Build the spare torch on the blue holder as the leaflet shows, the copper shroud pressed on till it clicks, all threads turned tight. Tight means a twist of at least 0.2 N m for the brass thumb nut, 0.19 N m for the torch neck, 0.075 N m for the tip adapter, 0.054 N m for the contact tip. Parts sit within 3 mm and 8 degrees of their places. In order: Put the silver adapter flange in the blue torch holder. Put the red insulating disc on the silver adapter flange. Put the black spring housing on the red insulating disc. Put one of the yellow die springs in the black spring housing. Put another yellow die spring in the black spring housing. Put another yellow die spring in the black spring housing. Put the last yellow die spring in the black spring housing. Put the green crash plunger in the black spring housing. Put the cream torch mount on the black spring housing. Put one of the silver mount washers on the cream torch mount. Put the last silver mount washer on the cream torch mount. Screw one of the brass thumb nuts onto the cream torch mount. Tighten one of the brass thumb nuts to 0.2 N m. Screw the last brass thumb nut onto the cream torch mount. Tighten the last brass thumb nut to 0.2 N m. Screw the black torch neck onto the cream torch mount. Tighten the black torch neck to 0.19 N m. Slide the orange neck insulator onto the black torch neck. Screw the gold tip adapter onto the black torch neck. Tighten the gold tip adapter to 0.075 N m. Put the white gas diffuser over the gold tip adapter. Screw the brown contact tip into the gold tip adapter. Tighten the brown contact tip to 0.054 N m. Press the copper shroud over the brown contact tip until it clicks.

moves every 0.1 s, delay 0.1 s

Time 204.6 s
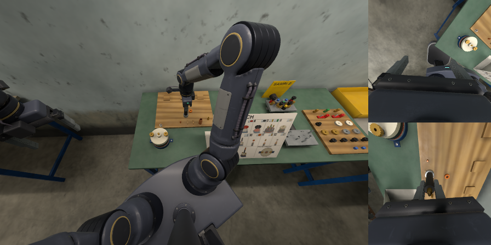C559 R497648361500600500479500598022e530535314 L394590289500600500585500553110e415531213 E468559

R480492481500449500500
R480492482500449500500
R480492482500450500500
R480492481500450500500
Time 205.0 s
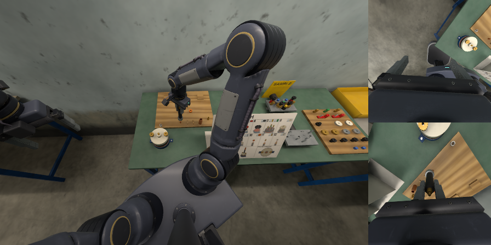C559 R489645353501600500417500556022e532534313 L394590289500600500585500553110e415531213 E468559

R480492480500449500500
R479492479499449500500
R478491480499451500500
R476491479500449501500
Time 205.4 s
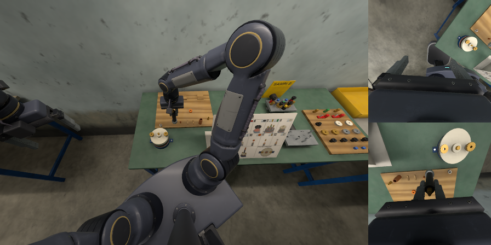C559 R481642346501600501400501494022e532534313 L394590289500600500585500553110e415531213 E468559

R475491477500449501500
R473490474500450500500
R470490473500452500500e486501504
R472496474500463500500
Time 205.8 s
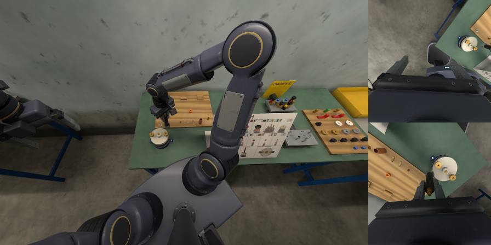C559 R471639337500600500431500428022e530535314 L394590289500600500585500553110e415531213 E468559

R475502476500475500500
R484506485500488500500e487507510
R492507492
R499505498
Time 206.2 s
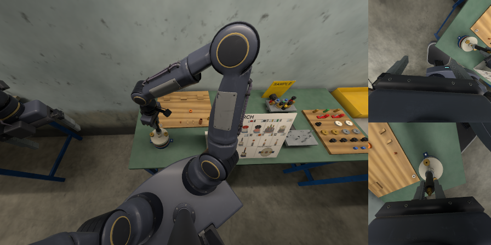C559 R459639327501600501473501404022e523537317 L394591289500600500585500553110e415531213 E468559

R501501499
hold
hold
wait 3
R501499500
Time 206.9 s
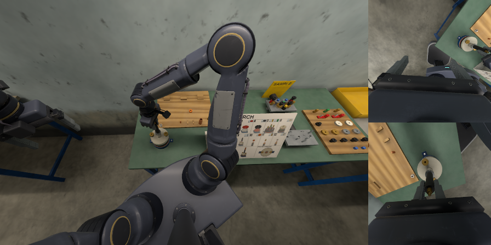C559 R458640326500600500473500404022e522537318 L394590289500600500585500553110e415531213 E468559

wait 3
R501499499
hold
hold
R501499499
R501500499
R501502499
R501503499
R501503499
